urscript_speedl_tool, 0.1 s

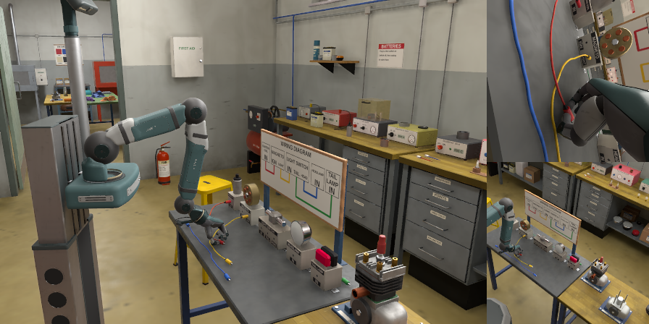R -90 744 1443, 36 89 -28, 64 -2 77, 2, tips 17 34 105, 18 58 106, 6 43 72. Base. Camera 1521, 0 27 96, 100 0 0

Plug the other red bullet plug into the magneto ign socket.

speedl(in_tool([-0.034, 0.000, -0.061, 0.00, 0.00, 0.00]), a=5)
rq_move(255)
set_thumb([0.000, 0.000, 0.000])
set_index([0.000, 0.000, 0.000])
set_middle([0.000, 0.000, -0.011])
set_base([0.000, 0.000, 0.00])
